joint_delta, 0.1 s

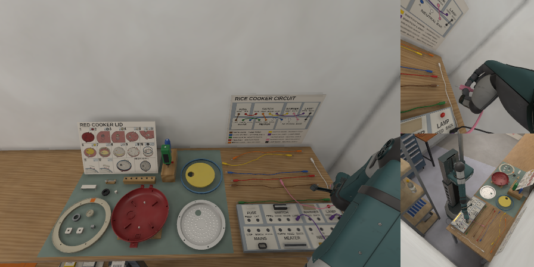R joints 38 37 122 -38 -2, 522 -345 185, 28 -24 -93, 75 -56 37, 1, tips 18 35 107, 19 55 109, 7 45 63. Torso joints 724. Base. Camera 23 182 883, 74 8 -66, 10 -99 0

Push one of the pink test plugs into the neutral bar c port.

R507493519483402499t503521487i505480486m500500500 B500500500
